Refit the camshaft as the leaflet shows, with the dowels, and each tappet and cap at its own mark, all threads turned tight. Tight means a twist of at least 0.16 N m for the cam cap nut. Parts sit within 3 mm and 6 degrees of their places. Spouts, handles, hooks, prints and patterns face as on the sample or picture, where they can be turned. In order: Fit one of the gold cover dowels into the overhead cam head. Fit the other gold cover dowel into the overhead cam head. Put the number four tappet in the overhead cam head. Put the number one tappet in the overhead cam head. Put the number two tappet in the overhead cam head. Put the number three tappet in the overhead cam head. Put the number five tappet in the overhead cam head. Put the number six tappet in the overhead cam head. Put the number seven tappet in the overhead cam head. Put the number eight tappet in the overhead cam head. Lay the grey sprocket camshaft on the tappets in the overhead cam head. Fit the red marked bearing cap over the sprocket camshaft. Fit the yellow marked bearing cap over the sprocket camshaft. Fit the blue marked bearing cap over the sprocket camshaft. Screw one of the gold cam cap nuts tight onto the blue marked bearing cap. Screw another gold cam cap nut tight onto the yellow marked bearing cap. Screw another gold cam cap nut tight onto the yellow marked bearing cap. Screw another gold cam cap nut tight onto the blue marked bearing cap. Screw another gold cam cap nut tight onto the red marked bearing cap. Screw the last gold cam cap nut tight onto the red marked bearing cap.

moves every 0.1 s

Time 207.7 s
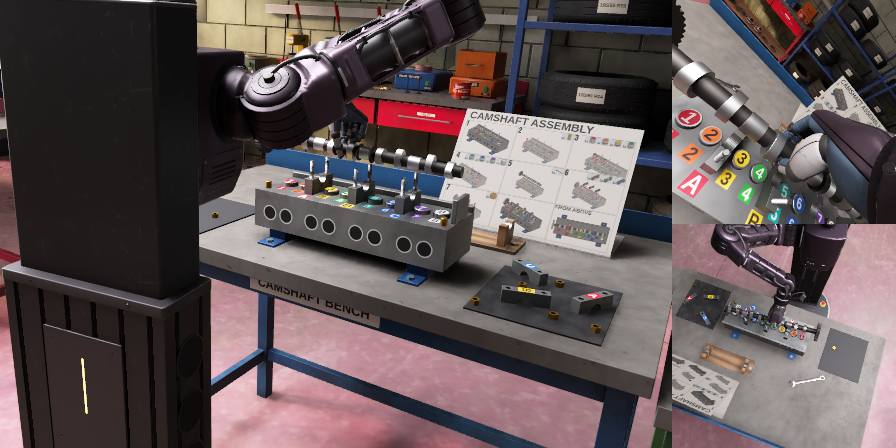C518 R506562563503600497552501586006t512532603i521551605m507551605r492534548l482534544e542493504

R497500498501501499500
R497503498500502499500e496501507
R497504499500503498500e495502509
R497504499500503498500e496502508
R497504498500503499500e496503507
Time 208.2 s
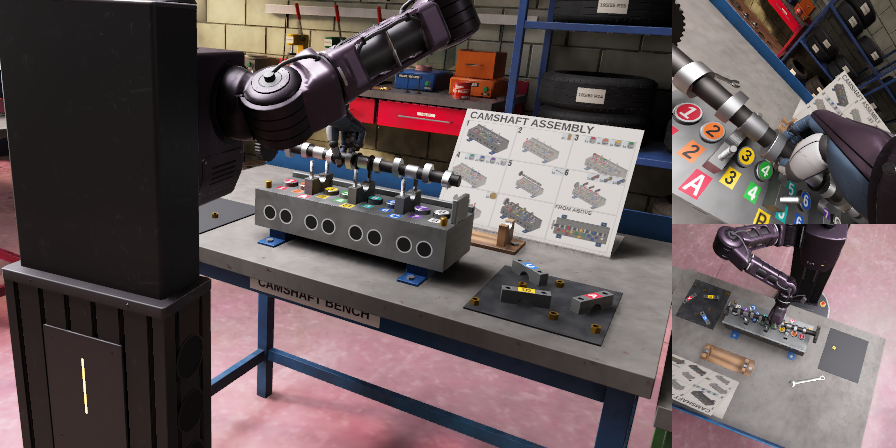C518 R505567563505600497555500584006t512532603i521551605m507551605r492534548l482534544e541495507

R498501498500502499500e496500505
Re498499503
hold
R498493499
hold
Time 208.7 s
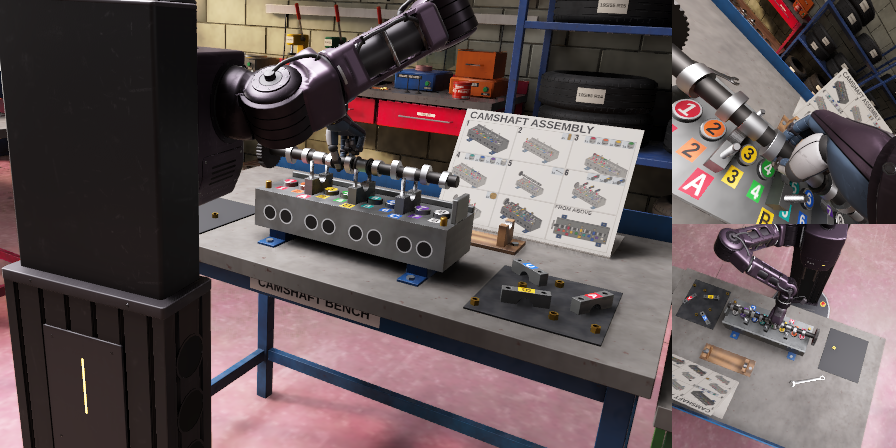C518 R506569563506600496556500583006t513532603i521551605m506551605r492534548l482534544e540495509

hold
R498496499
R497499499
R497503499
R498505499e499505504
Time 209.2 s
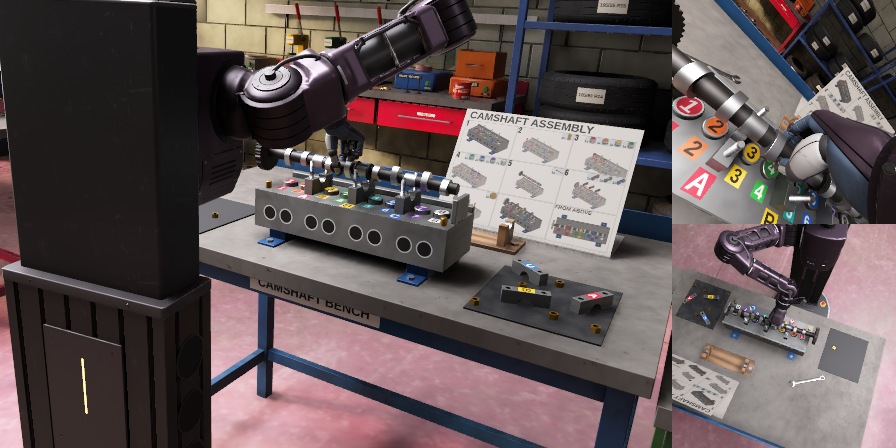C518 R505572563505600496556500583006t512532603i521551605m507551605r492534548l482534544e540497510

R498505499e500506503
R498504498e499505503
R498502498e499504502
R498501498e498502502
R498500499e499502501
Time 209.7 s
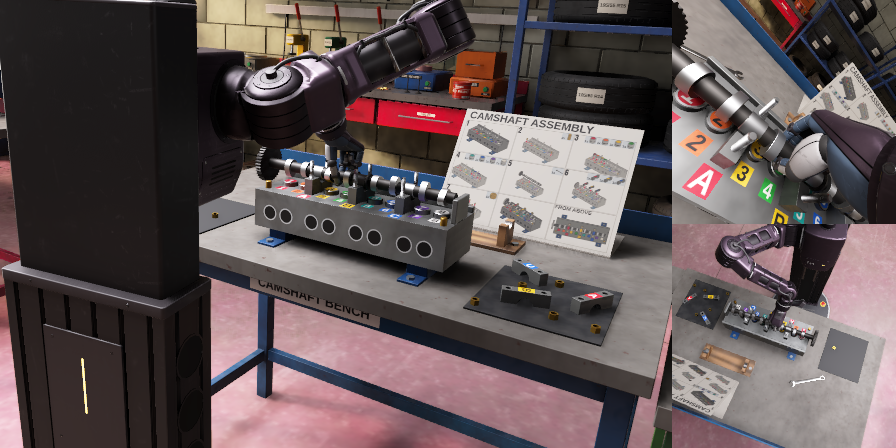C518 R505577563506600496556500583006t513532603i521551605m506551605r492534548l482534544e540500513

R498499499e498501501
R498497499e499501500
R498497499e499501500
R498497499e499501500
R498497499e499501500
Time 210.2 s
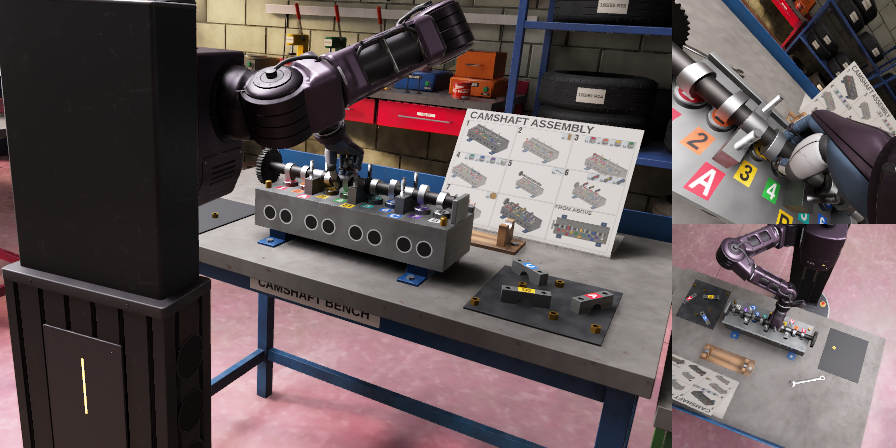C518 R505578563506600497556500583005t513532603i521550605m506550605r492534548l482534544e540501514

R498497499e499500500
Re500501499
Re499499500
Re499499500
Re499498500
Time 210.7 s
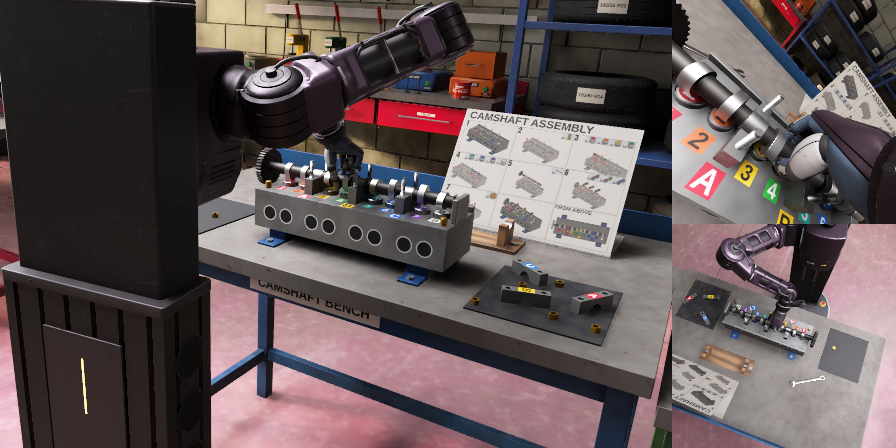C518 R505578563506600497556500583005t513533603i521550605m506550605r492534548l482534544e541502514

R499497499e498498499
Re499499499
R498493499
Rt503520491i497489496m498490495r500501499l500501499
hold
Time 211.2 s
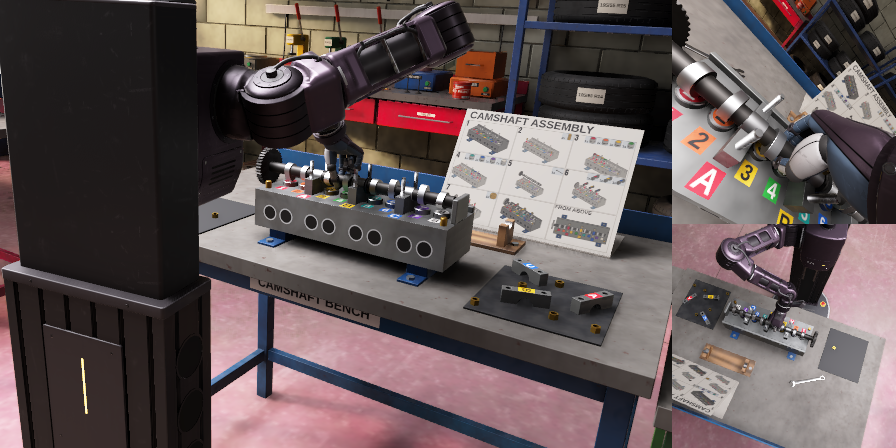C518 R505578563505600496556500583005t513533603i520550605m506550605r492535547l482534543e541502514

hold
R498493499
Rr499501500
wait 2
R498499498t502515494i499491497m500492496
Rt501504499i500497499m500498499
Rt500498500i500501500m500502500
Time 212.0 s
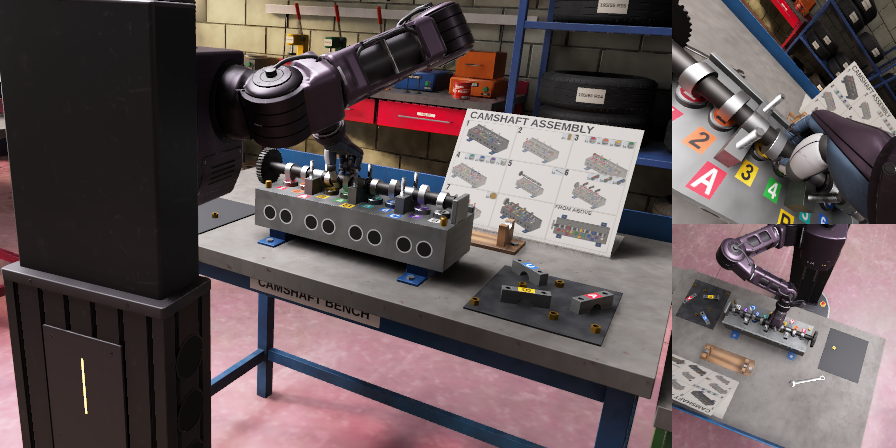C518 R505579563506600497556499583006t512533603i519552605m505551605r491536547l482535543e541502514

Rt500496500i500503500m500504500
Rt500493500i499505500m500505500r500499500
R499499499t501490501i500507500m500507500r500500501l501498502
Ri500507500r500498505l500498504
Ri501502500m500504499l500499503
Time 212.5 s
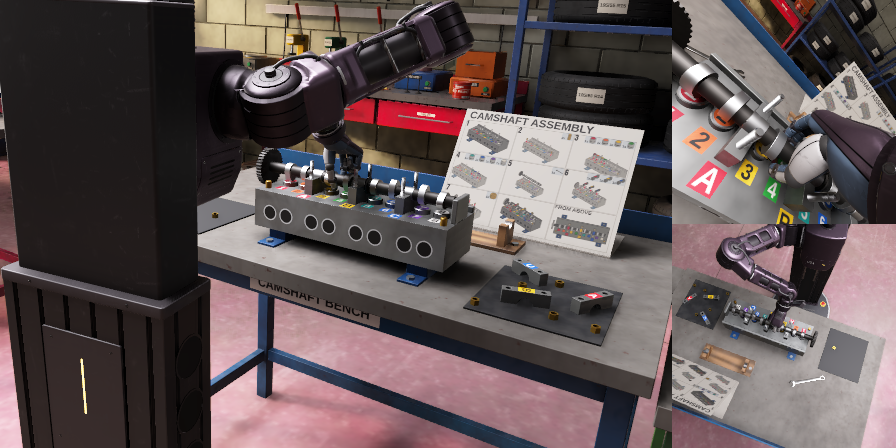C518 R505578563506600497556499583023t512523604i519559605m505558605r491535549l482533545e541502514

Ri501499500m500503500r500499503l500500502
Rm500502500r500500502l501500501
Rm500501500l501500501
Rm500499500r500500502l500500501
Rm500498500l500500501
Rt500497500i500502500m500500501r500500502l500500501
Rt500495500i500504500m500503500l500500501
Rr500500502l500500501
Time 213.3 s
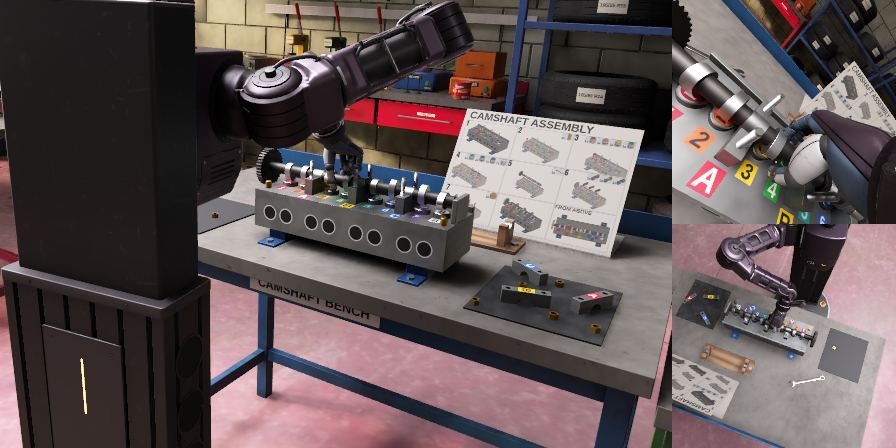C518 R505578562506600497556500583029t513519604i520560605m505561606r491534554l482533548e541502514

R500496500l500500501
R500490500l501500501e499490495
R499484501500499501500m500499500l501500501e498485492
R498481501501498502500m500499500e500485488
R497479503502498503500
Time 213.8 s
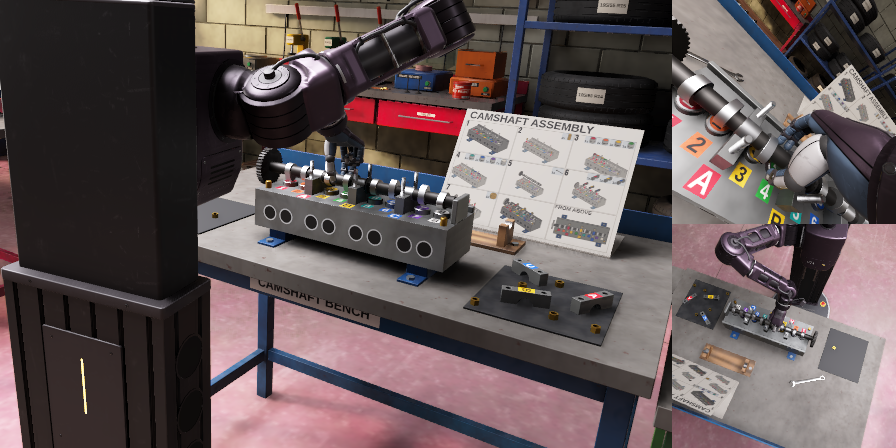C518 R505573563504600497555500584034t512516604i520562605m505563605r491534556l482533550e540497511

R497477505502497503500
R497479506502497503500
R498484505501498502500
R498491503501499501500
R498495502
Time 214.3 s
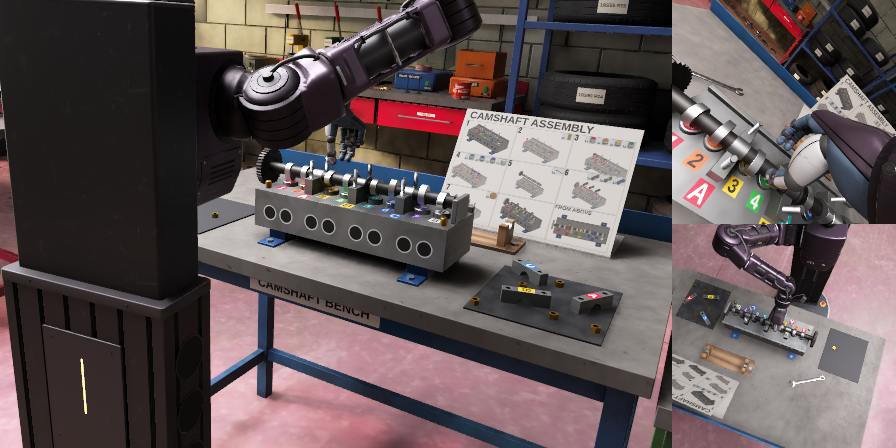C518 R504565565500600500552500586034t512516604i520562605m505563605r491534556l482533550e541494506

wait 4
R499500500
R499501500
hold
hold
hold
Ri500501500
Rt500497501i499505501m500496498
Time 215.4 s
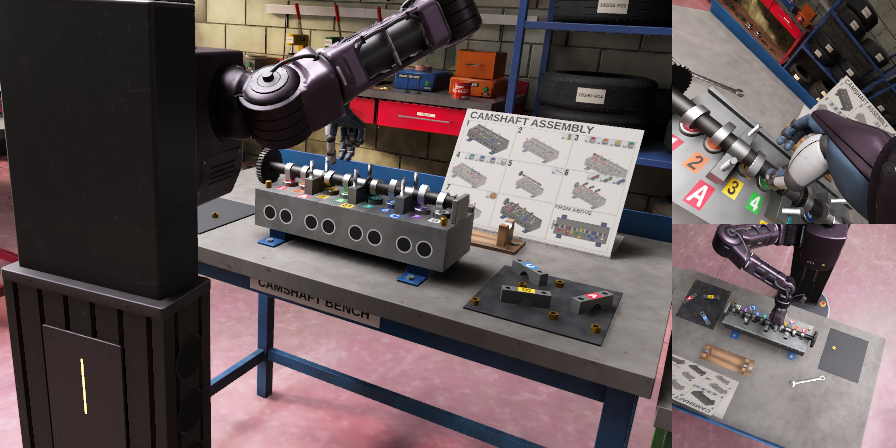C518 R504565565500600500552500586034t512516604i520562605m505563605r491534556l482533550e541494506

Rt500488502i497514502m499483488
Rt500480501i495521500m499477474
Rt501478498i495521497m500479463
Rt500484497i495513496m501489472
Rm501497486
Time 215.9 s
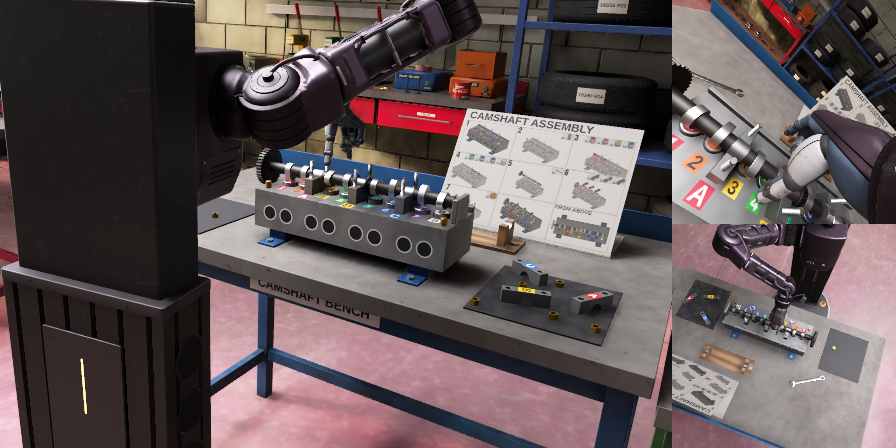C518 R504565566500600500552500586055t513493604i514585605m505536569r491534556l482533550e541494506

Rt500496499m500499495
Rm500501496
hold
hold
hold
R499492500499500499500t500517501i500488500
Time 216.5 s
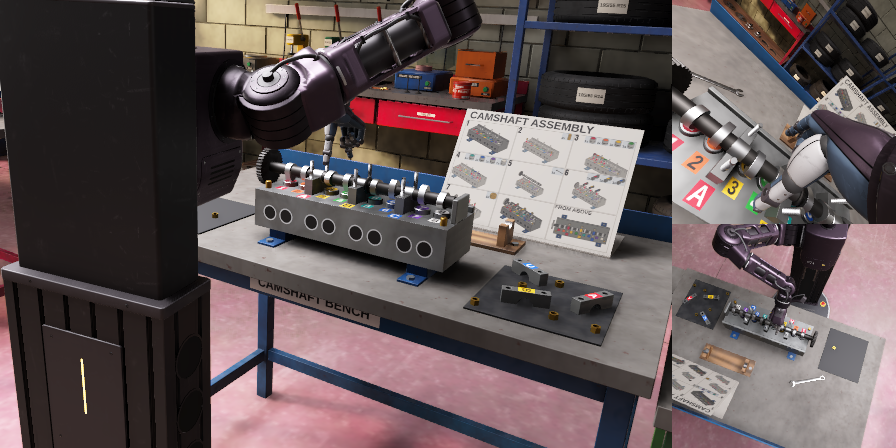C518 R504565566500600500552500586059t513489603i513586605m505537562r491534556l482533550e541494506

R499487500498500497500
R499493498495500492500i500489500
R500508495493500489500t500511500i500490500e481486516
R500524496493500487500t500508500i500491500e476489526
R499532498493500488500t500509500r500500499e476499532
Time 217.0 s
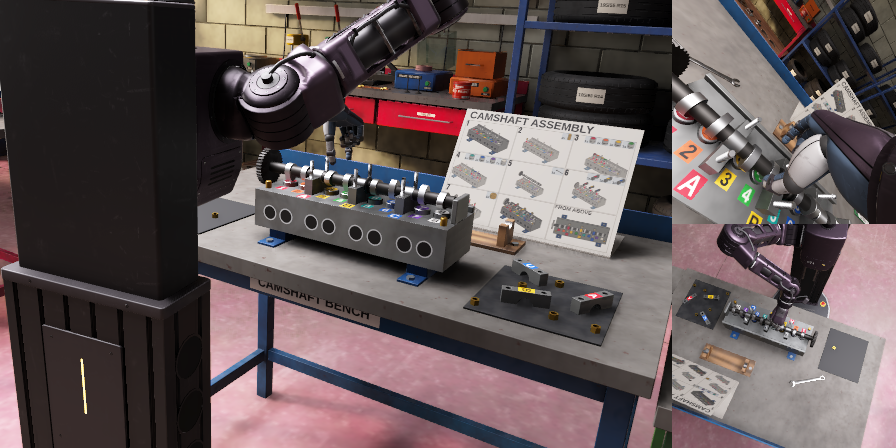C518 R505566564513599492552500586030t513510604i513568606m505537562r491534556l482533550e535489512

R498530499495500491500t500504500i500497500e484508528
R499522500497500494500t500503500i500496500e491511520
R500512500t500503500e496506510
R499504499t500506499i500492499
Rt501517497i502483496m500500497r500500498l500500498
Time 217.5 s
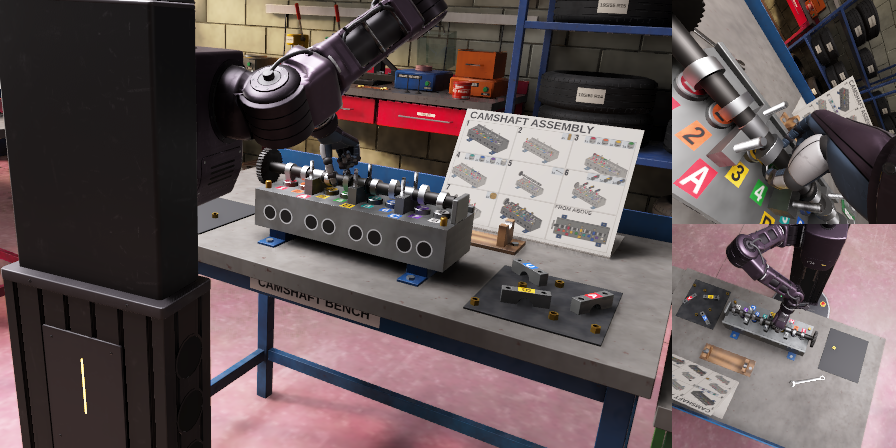C518 R506576564522597487552500586021t513516604i513562605m505537562r491534555l482533550e530492520

Rt500504499i500495499m500499500r501500500l500500501
Rt499496501i499505501m500500501r500500501l500500501
Rt500501500i500499500r500500501l500500501
Rt501514497i502486496m500500498r500500498l500500498
Rt503526491i504474490
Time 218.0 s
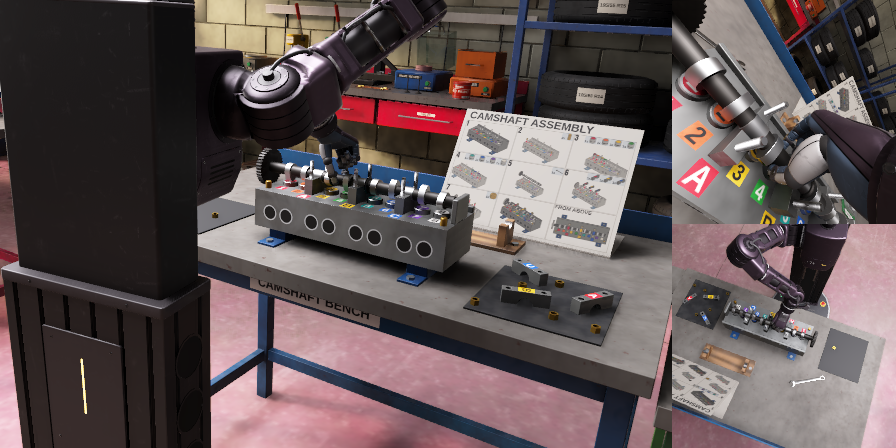C518 R505575564522597487552500586010t513523604i513555604m505537562r492534555l482533550e530492520

Rt503525490i504475489l501500498
Rt503525490i504475489m500500497r500500498l501501498
Rr500500498
Rm500500497r500500498l500500498
Rm500500497r500500498l500500498
hold
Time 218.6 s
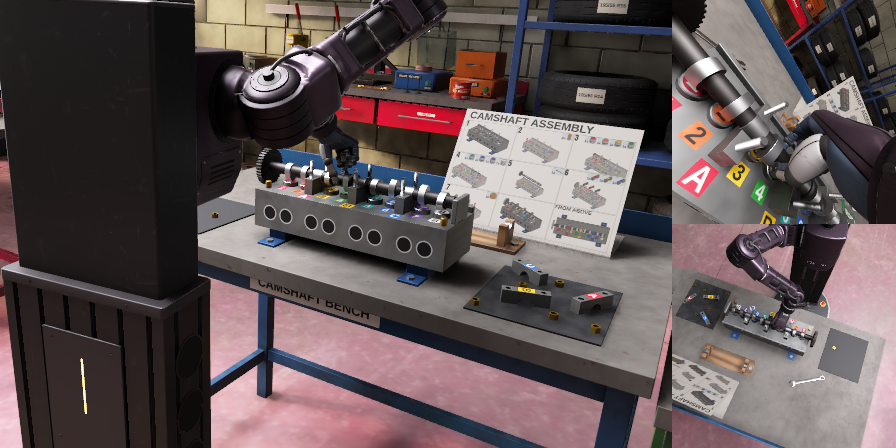C518 R505576564522597487552500586007t513525604i513553604m505537557r492534551l482533546e530492520

Rm500500498r500500498l500500498
Rm500500498r500500498
hold
R499498499
Rt502525490m500501499r499501499l500501499
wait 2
R499499500498500501500
R499499500496500502500r500501499l500501500
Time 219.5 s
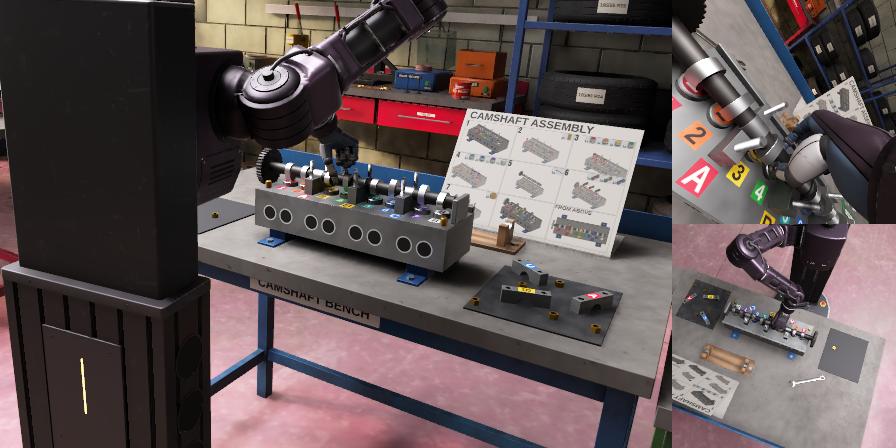C518 R505575564522597486552501586008t513525604i513553604m505538553r491534548l482534543e530492520

R499498500495500503500
R499498500495500503500
R499498500495500503500
R499498500496500502500
R499498500497500502500
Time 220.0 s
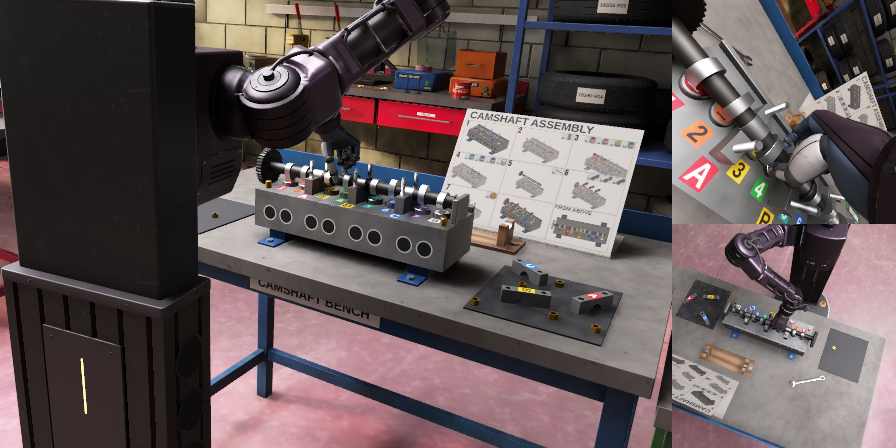C518 R505576564517596478551510585008t513525604i513553604m505538553r491535547l482535543e531492519

hold
hold
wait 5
Rt501514496i502487496
R499497499500501499500t501500500i500499500
Rt500498500i500502500
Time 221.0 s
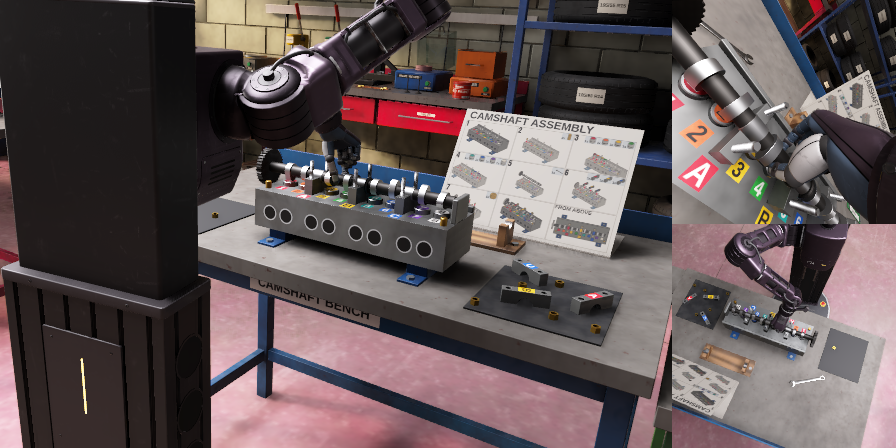C518 R506575564516596477552511585010t513523604i513554605m505538553r491535547l482535543e531492519

R498498499500500500500t500496500i500504500
hold
hold
R499498500t500497500m500500501r500500501l500499501
R499496500i500501500m500499505l500500502
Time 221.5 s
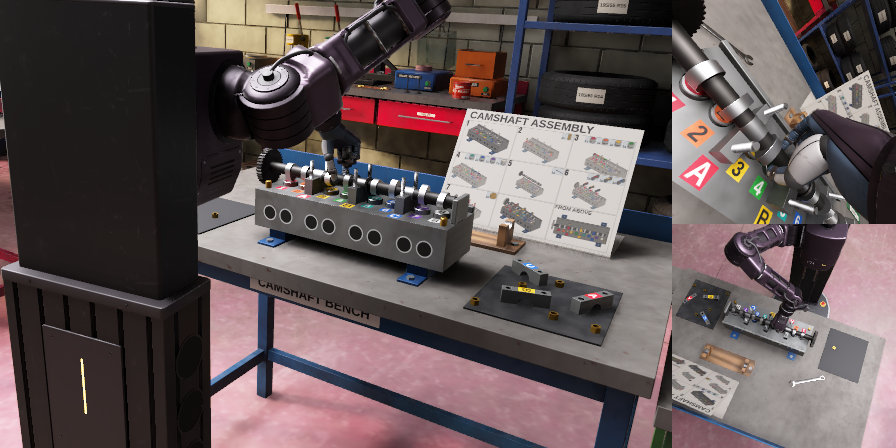C518 R505575564516596477551512585015t513520604i513558605m505538553r491535547l482535543e531492519

R499491500i500502500m500498506r500499505l500499503
R499487500501500500500i500502501m500499506r500499503l501498505
R499482500508500505500m500500505r500498504
R498480500515501510500r500500504l500500502
R498481500517501512500l500500501
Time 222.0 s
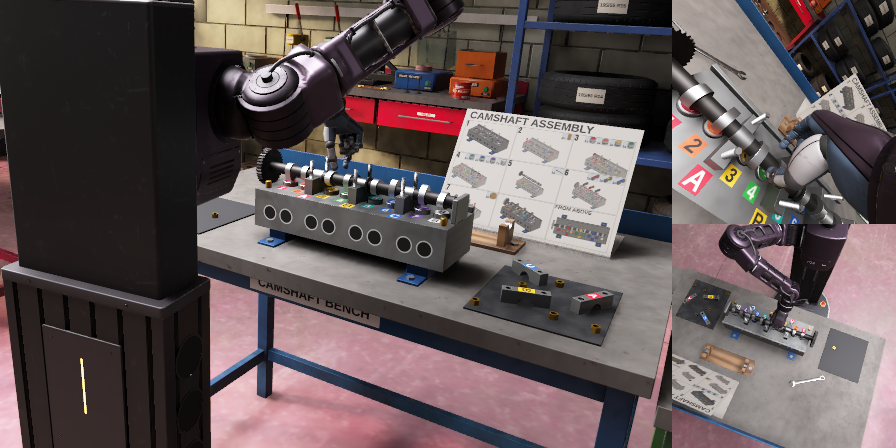C518 R505567564508599490551505586018t513518604i513560606m505536562r492533553l482533548e535490512

R497485502514501511500r500501503l500500501
R497491503509501507500e509501486
Rr500500501e502499494
Rl501500501
hold
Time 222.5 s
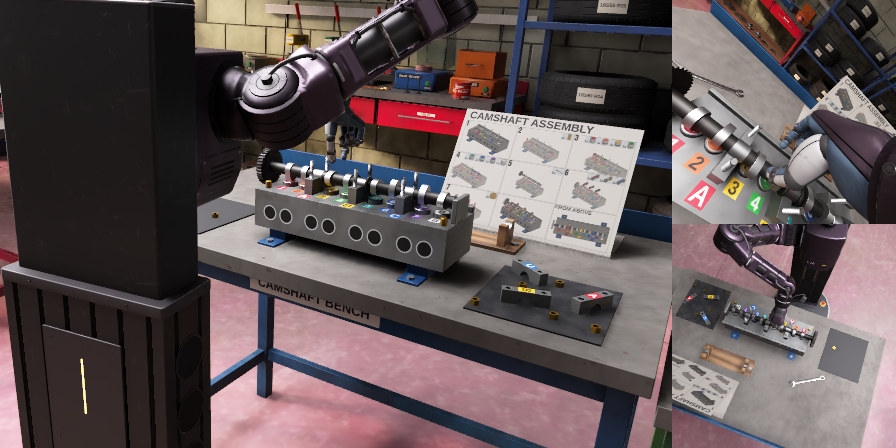C518 R504564566500600500552500585018t513518604i513560606m505536562r492534556l482533550e539491506

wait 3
R499501500
hold
hold
R499500500
hold
hold
Rt499499501i500502500m500500501
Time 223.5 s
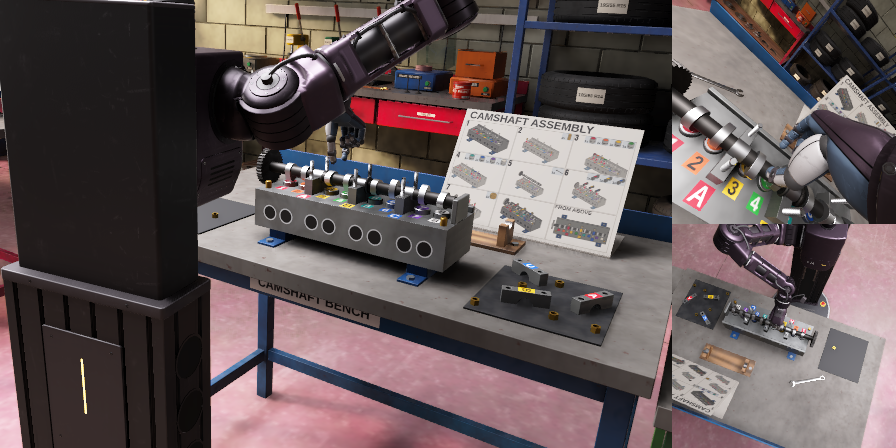C518 R504565566500600500552500585018t513518604i513560606m505536562r492534556l482533550e539491506

Rt499493501i501509501m499501510
Rt499483501i503519501m498508527
Rt500476500i503521500m498532540
Rt501478498i505520498m500549533
Ri505512498m501545517
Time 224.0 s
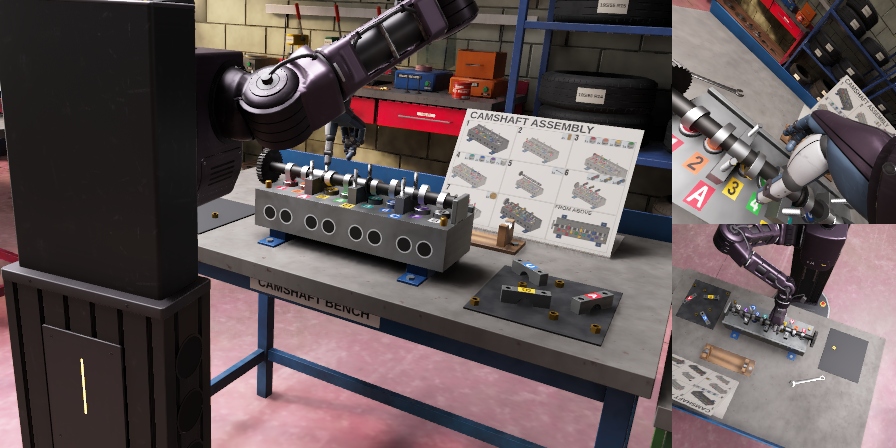C518 R504565566500600500552500585073t513493604i517586605m503572605r492534556l482533550e539491506

Rm502528502
Rm501511499
Rt500499500
hold
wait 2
R500492499
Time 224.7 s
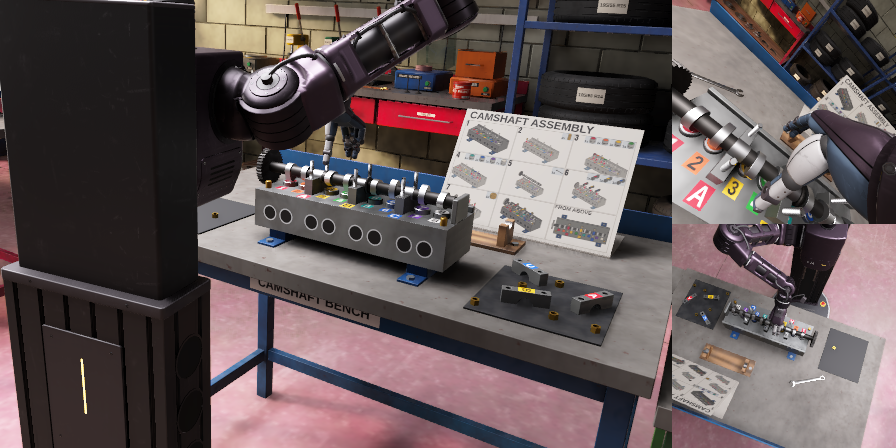C518 R504565566500600500552500585081t513489603i520589604m505590605r492534556l482533550e539491506

R503484497
R514480490500501499500
R527484482500502500500
R541492473500505500500
R550500467500507500500e526522443
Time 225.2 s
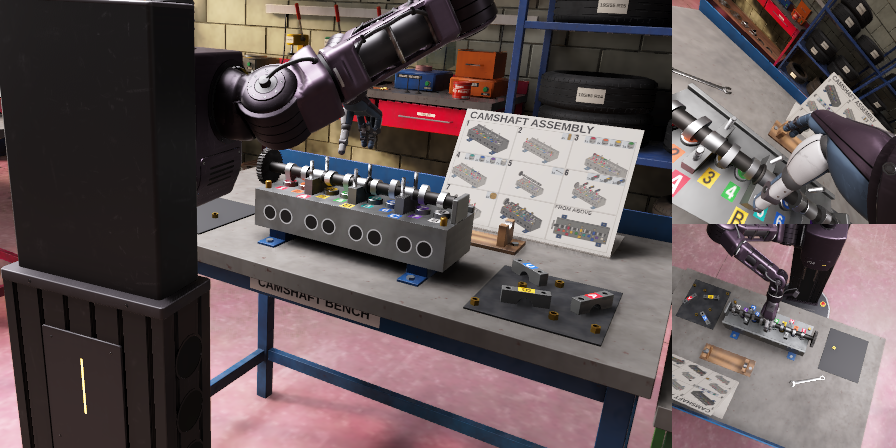C518 R514558559500600501555500584081t513489603i520589604m505590605r492534556l482533550e546492491

R554507464499508499500e528538439
R555511463499508500500e524553437
R555514464499508500500e518564438
R555514464500508499500e508567441
R556515464500509499500e499563445
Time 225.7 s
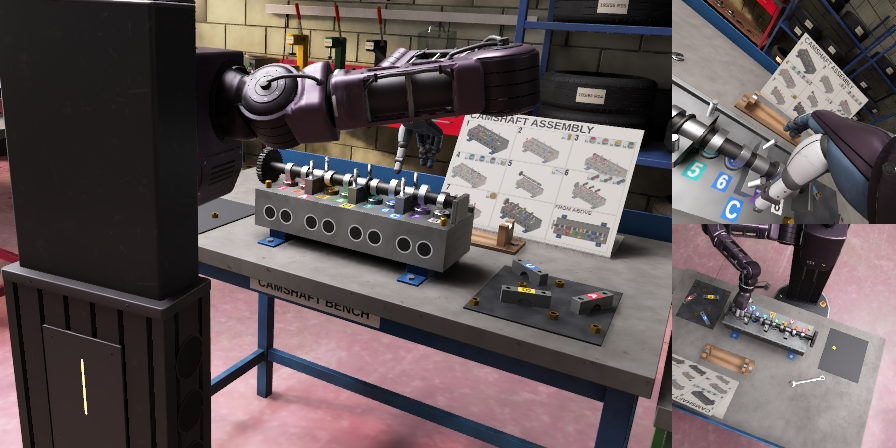C518 R542563541499600500565500576081t513489603i520589604m505590605r492534556l482533550e555518461

R556515464500509499500
R557515464499509499500e487540456
R557515463499509499500e485521461
R558514463499509499500
R557514464500509499500
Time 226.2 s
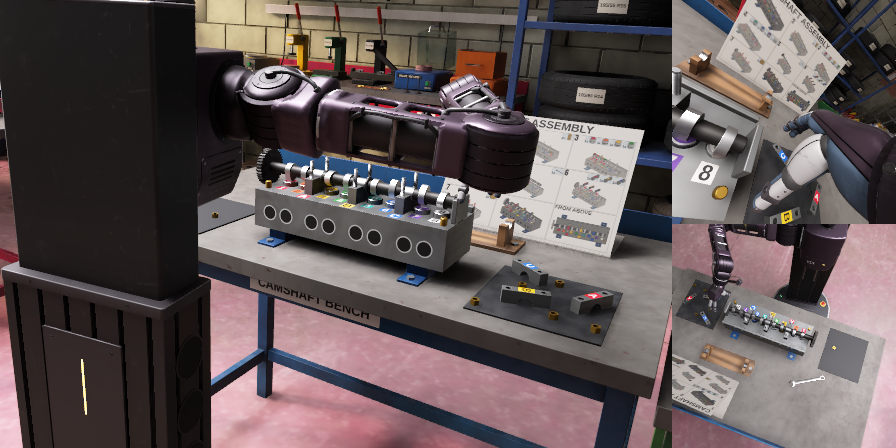C518 R570571523499600500576501565081t513489603i520589604m505590605r492534556l482533550e549535440

R556514465500508499500
R557516464500508499500e490510485
R555517465500508499500
R555521466500509499500
R552526468500509499500
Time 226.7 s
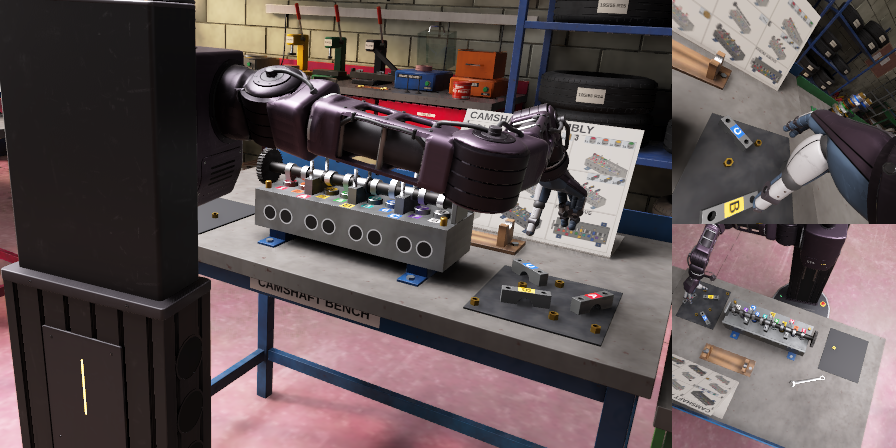C518 R598579504499600500584501554081t513489603i520589604m505590605r492534556l482533550e545539433

R547530472500508499500
R536533478500506499500e505500508
R523534486e505502509
R511529494500502499500
R503522499
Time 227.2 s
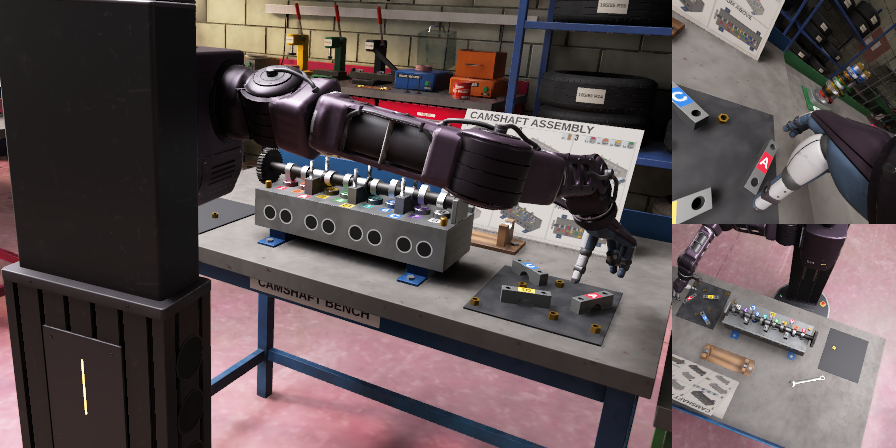C518 R614595494499600500589500546081t513489603i520589604m505590605r492534556l482533550e546538436

R499512501
hold
R499500501
R499499501
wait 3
R499499502
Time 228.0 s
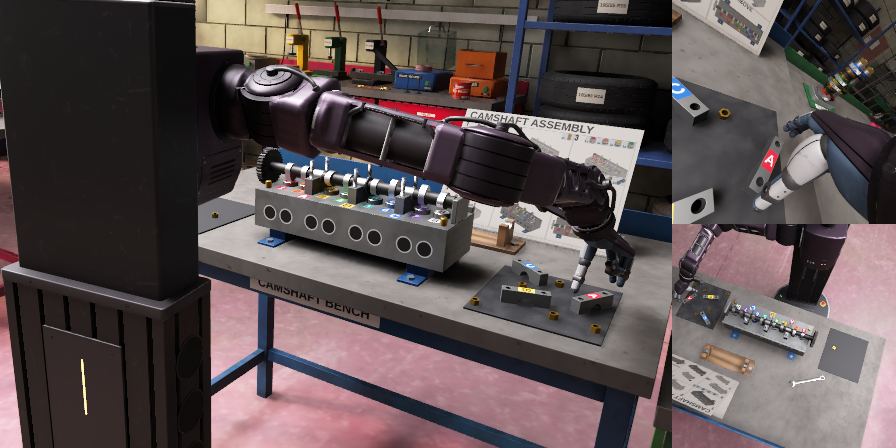C518 R614598494500600500589500546081t513489603i520589604m505590605r492534556l482533550e547538437

hold
hold
hold
R498505500
R498511500e503495504
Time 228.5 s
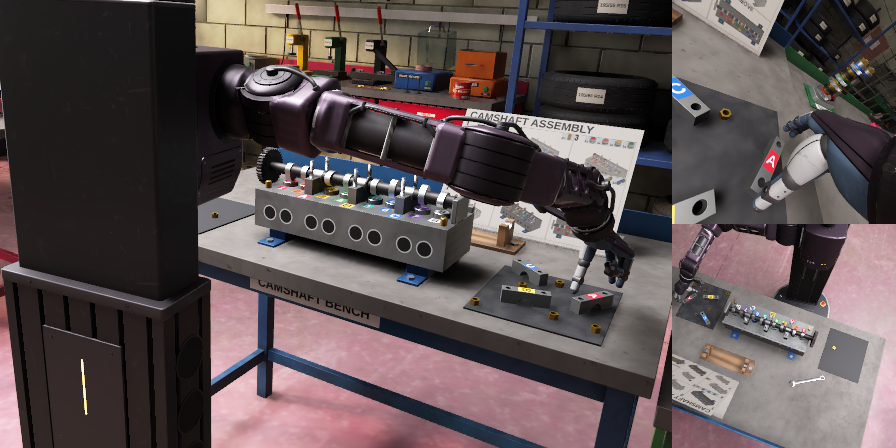C518 R614599494500600500589500546081t513489603i520589604m505590605r492534556l482533550e547538437

R499514500e504492506
R499512501
R499509501
R499505501
R499502501
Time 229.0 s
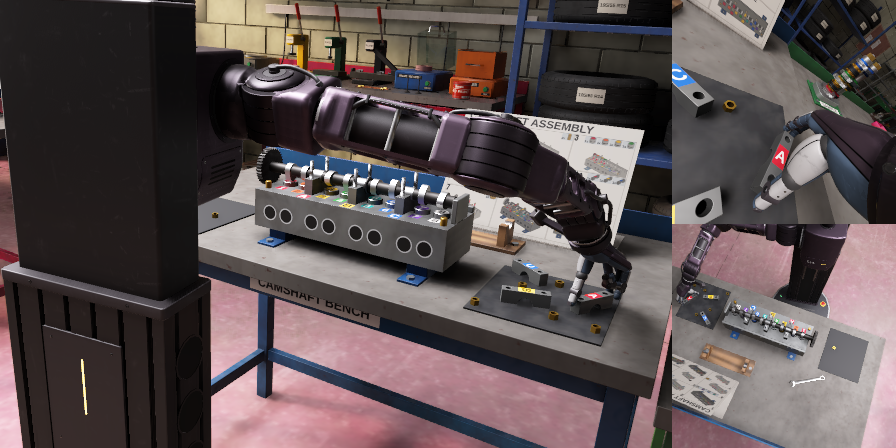C518 R614604495500600500589500546081t513489603i520589604m505590605r492534556l482533550e549536439

hold
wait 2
Rt500505501i500491501m500495500
hold
Rt500506501i500492501m500495500
Rt500501501i500499501m500495500
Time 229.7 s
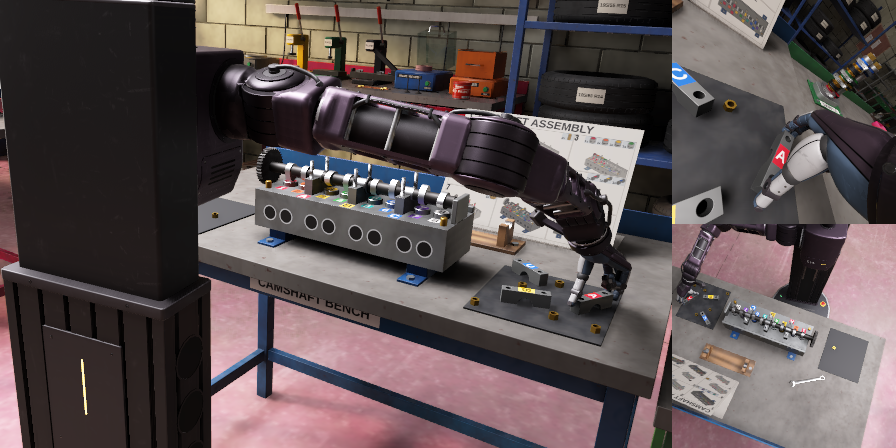C518 R614604495500600500589500546081t513490603i520584604m505585605r492534556l482533550e549536439

Rm500495500
Rt500504502i500495501m500499500
Rt500512503i499490501m500496500r500500498l500500499
Rt500519504i499488501m500493501l500500498
Rt500521503i499488501m500492500r500500497
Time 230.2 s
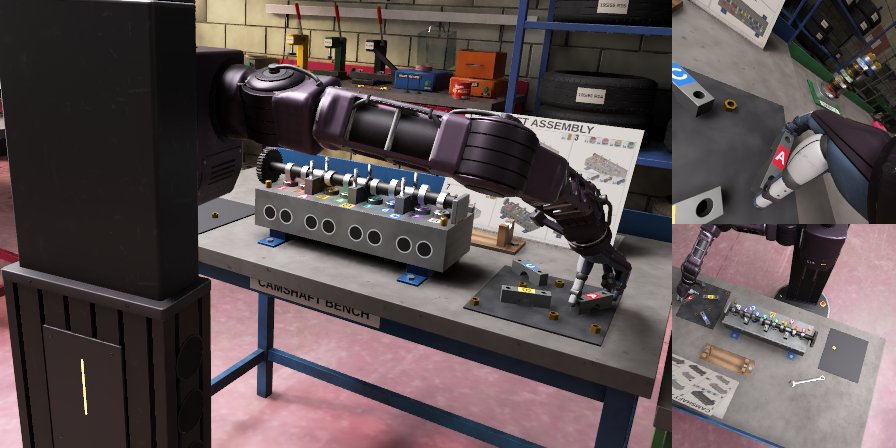C518 R614604495500600500589500546079t513492604i520582605m505583605r492534554l482533549e549536439

Rt500521503m500491500l501500498
Rt500520503r500500498l501500498
Ri499487501r500500498
Rr500500498l500500498
hold
Rr500500498l500500498e502494502
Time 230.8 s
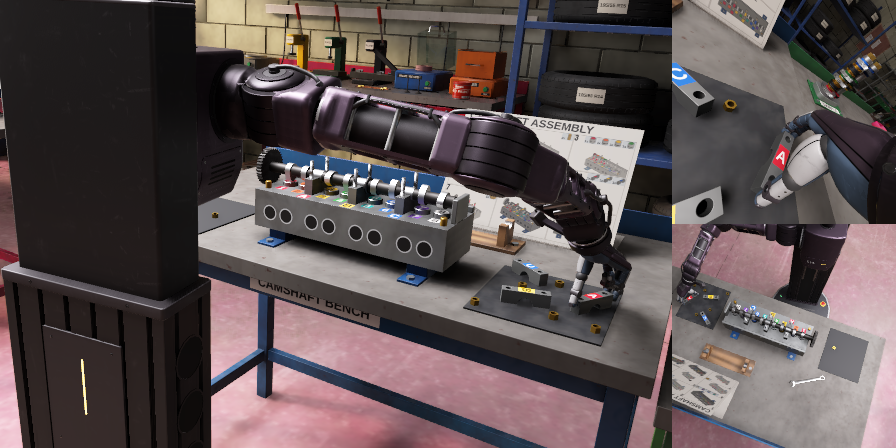C518 R614604495500600500589500546077t512493604i520582605m505583605r492534551l482533546e549536439

Re504489504
hold
Rt501519503r500501498l500501499e503492504
Re503492504
hold
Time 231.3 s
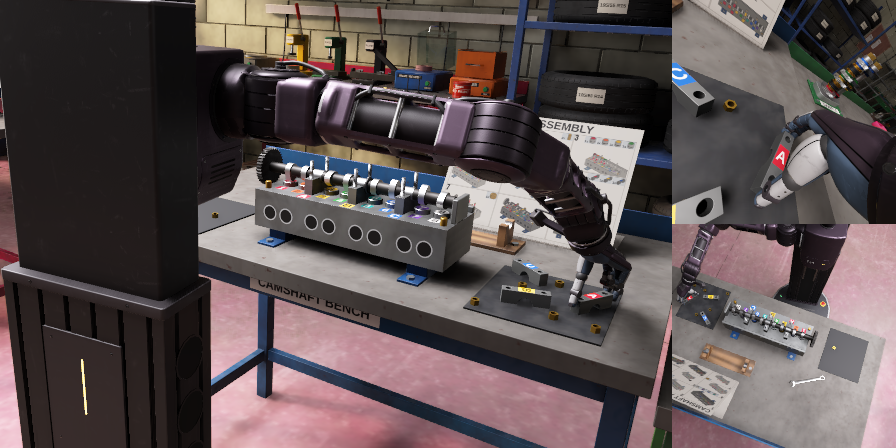C518 R614605495500600500589500546078t513492604i520582605m505583605r492534548l482534544e550531441

hold
hold
Rr499501499l500501499
hold
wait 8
R499495500
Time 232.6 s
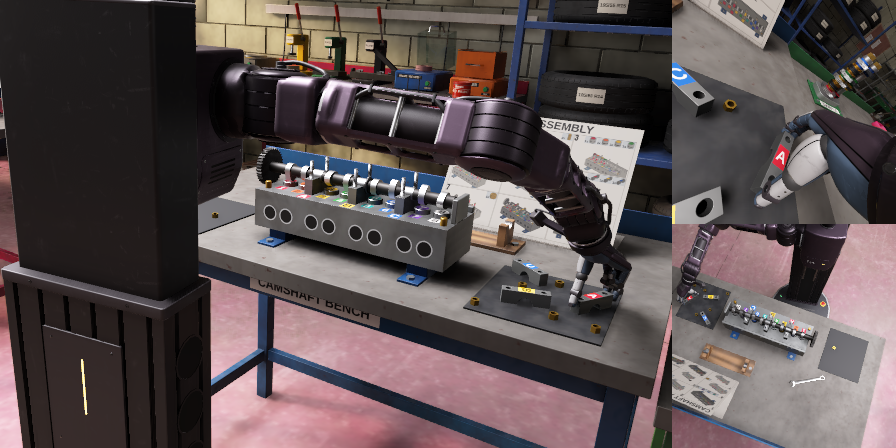C518 R614604494500600500589500546078t513492604i520582605m505583605r491535547l482535543e550531441

R499490500
R498481501500499500500
R498471501t500518503i500488501r500501499
R496458503500498500500
R492448505500497500500
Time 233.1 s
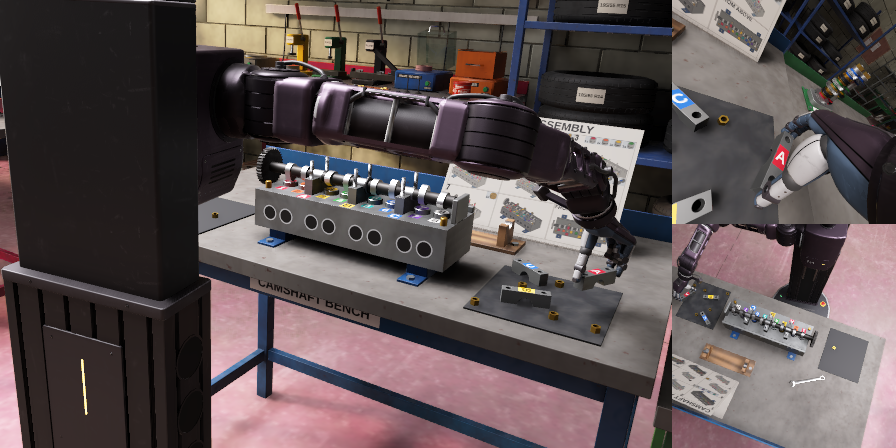C518 R613591495500600500588500548078t512492604i520582605m505583605r491536547l482535543e548530437

R481443511500495500500
R470443518500493500500
R459450526500493500500e494448498
R451460531500493500500e490396517
R440471540499492501500e484375536
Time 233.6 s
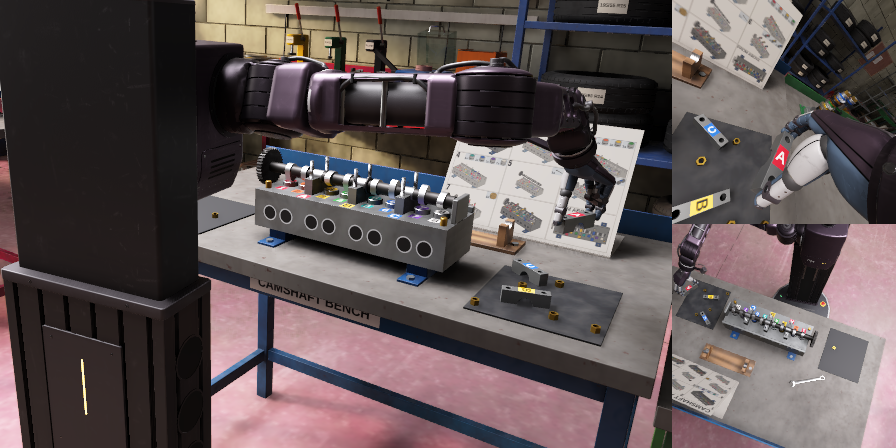C518 R602571499501600501585499553078t512492604i521582605m505583605r491536547l482535543e544520432

R424471554499488501500
R408467571499485501500
R398477579498483502500t502518503
R407489566498486502500
R432492544500491501500e510500523
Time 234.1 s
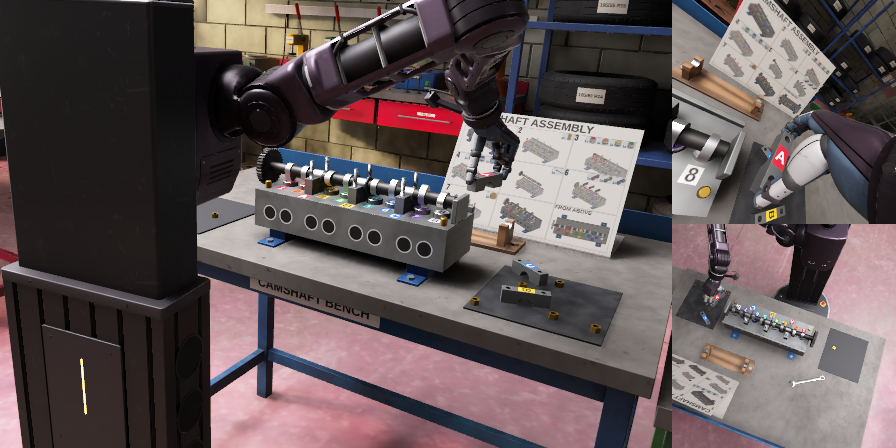C518 R566561525501600499574500567078t513492604i521582605m505583605r491536547l482535543e542493444

R441492536501492501500e513505525
R441491536501492501500e513504532
R440490538501493500500e508492541
R440490539501493500500e497477550
R440491539500493500500e487467557
